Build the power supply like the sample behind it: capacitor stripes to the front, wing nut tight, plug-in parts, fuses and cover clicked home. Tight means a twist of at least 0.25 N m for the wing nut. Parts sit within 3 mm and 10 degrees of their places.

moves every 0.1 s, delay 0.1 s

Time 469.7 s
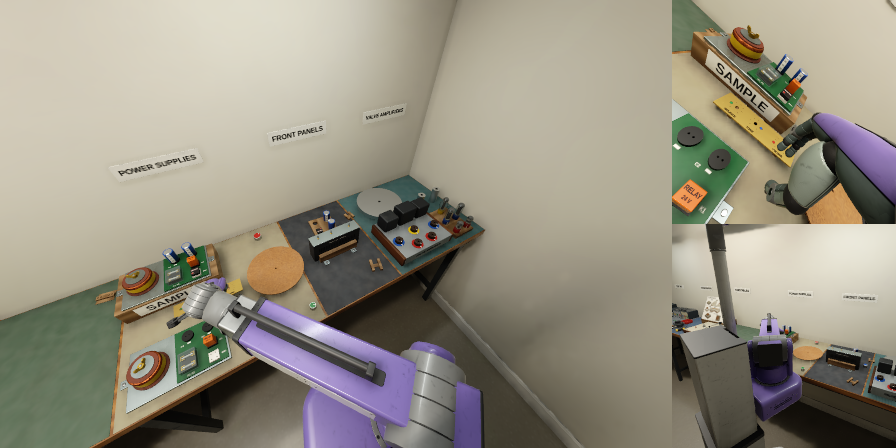C546 R400678334500600500446500584044t515519622i523577623m507577623r492532578l482532570e442627302

R540488549500514500500
R543495552500518500500
R544498553501520500500
R544500552501520499500
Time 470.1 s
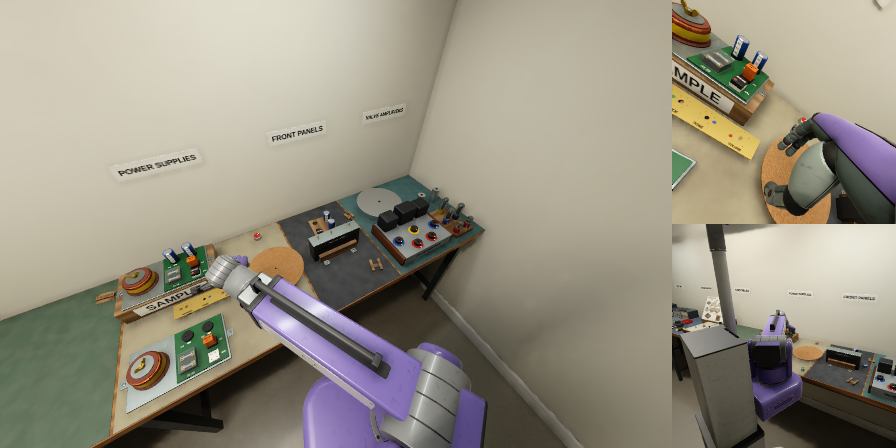C546 R415672352499600499462500593046t515518622i523578623m507578623r492532578l482532570e451622315

R544500553501521499500
R544500553500521500500
R543500552500521500500
R544500553501521499500
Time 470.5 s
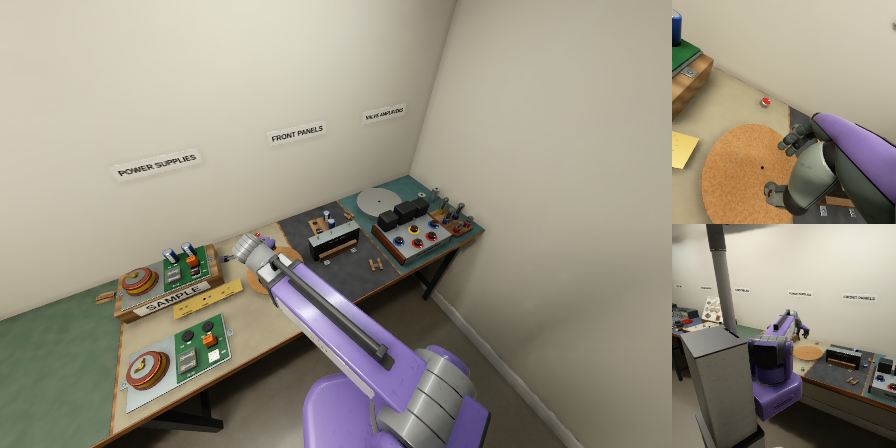C546 R432672374499600499489501599046t515518622i523578623m507578623r492532578l482532570e458622330

R543500553501521499500
R543500553501521499500
R544500553501521499500
R544500552501520499500
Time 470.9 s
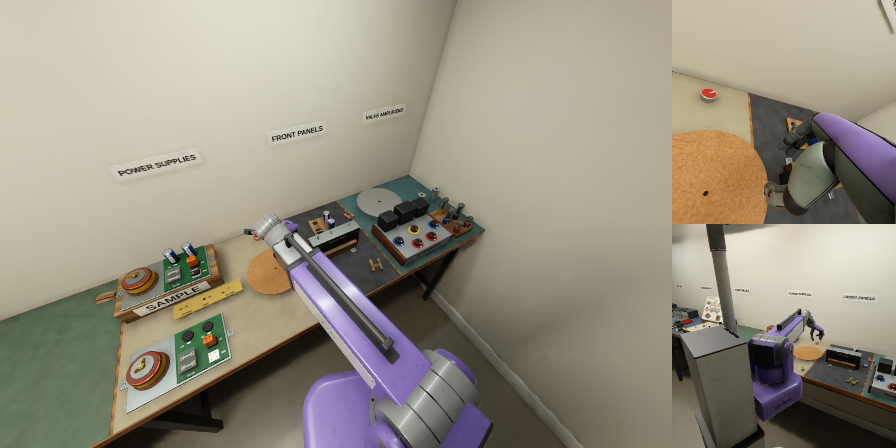C546 R449672395499600499518501598046t515518622i523578623m507578623r492532578l482532570e464622348

R544500552501520500500
R544500553501521500500
R544500553501521499500
R543504553500520499500
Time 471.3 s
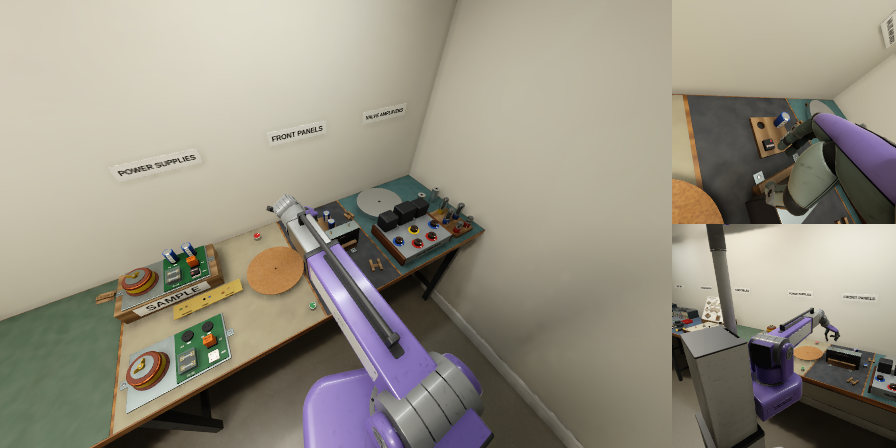C546 R466672416499600500545501589046t515518622i523578623m507578623r492532578l482532570e471622368

R542509551500518499500
R536519544501514499500
R529527534501509500500
R517529520501504500500
